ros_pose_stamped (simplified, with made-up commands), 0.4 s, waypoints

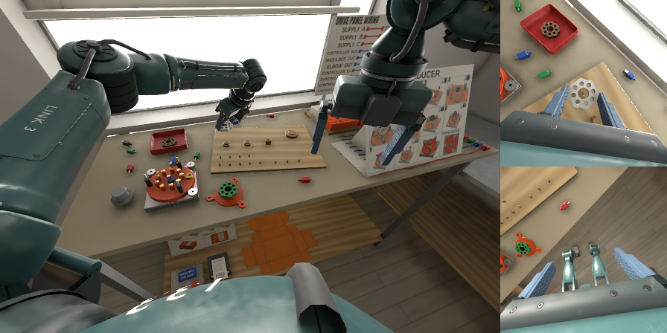R 408 -86 219, 0 0 -100, 0 -100 0, 110. L 628 249 108, 24 51 -83, 91 -42 0, 54. Base. Camera 109 22 425, 71 19 -68, 26 -97 0
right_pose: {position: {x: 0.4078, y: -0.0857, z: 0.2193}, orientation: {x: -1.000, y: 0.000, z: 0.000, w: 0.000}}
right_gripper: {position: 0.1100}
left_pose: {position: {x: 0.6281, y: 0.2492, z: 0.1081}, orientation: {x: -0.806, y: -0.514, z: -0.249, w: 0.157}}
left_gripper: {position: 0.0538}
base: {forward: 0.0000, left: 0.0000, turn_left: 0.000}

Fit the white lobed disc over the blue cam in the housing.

right_pose: {position: {x: 0.4076, y: -0.0858, z: 0.2192}, orientation: {x: -1.000, y: 0.000, z: 0.000, w: 0.000}}
left_pose: {position: {x: 0.5994, y: 0.2628, z: 0.1579}, orientation: {x: -0.685, y: -0.665, z: -0.214, w: 0.207}}
left_gripper: {position: 0.0440}
base: {forward: 0.0000, left: -0.0001, turn_left: 0.000}
